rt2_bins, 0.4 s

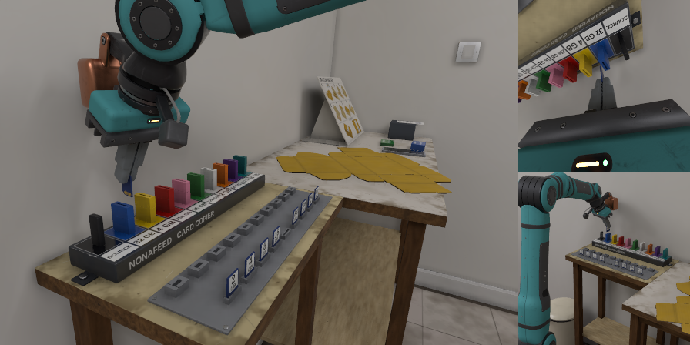R 767 171 122, 49 -11 -87, 22 98 0, 1. Camera 415 482 258, 41 -87 -29, -90 -44 4

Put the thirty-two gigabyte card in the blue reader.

0 130 129 126 128 127 157 254
